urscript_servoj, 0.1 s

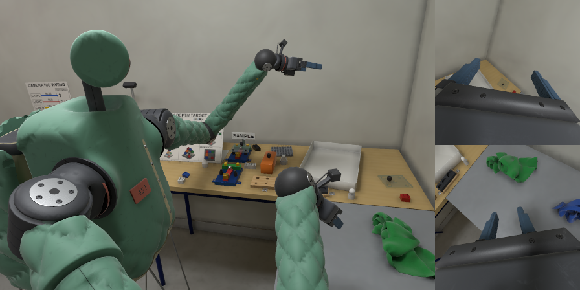R joints 65 33 -69 130 -133 80 46, 632 70 253, 48 45 -75, 69 -73 0, 41. L joints 3 65 38 126 -141 77 45, 619 698 554, 88 39 -25, 44 -88 18, 110. Torso joints 704. Base. Camera 507 -613 767, -22 89 -39, 98 20 -9
servoj([1.1323, 0.5704, -1.2084, 2.2775, -2.3166, 1.3877, 0.8093]) # right
rq_move(160) # right
servoj([0.0455, 1.1333, 0.6646, 2.2054, -2.4660, 1.3421, 0.7836]) # left
rq_move(0) # left
set_torso([0.704])
set_base([0.000, 0.000, 0.0000])

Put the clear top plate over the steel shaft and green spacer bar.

servoj([1.1316, 0.5708, -1.2084, 2.2777, -2.3172, 1.3867, 0.8091]) # right
servoj([0.1096, 1.1085, 0.5626, 2.1335, -2.4820, 1.3581, 0.8273]) # left
set_torso([0.705])
set_base([0.000, 0.000, -0.0004])
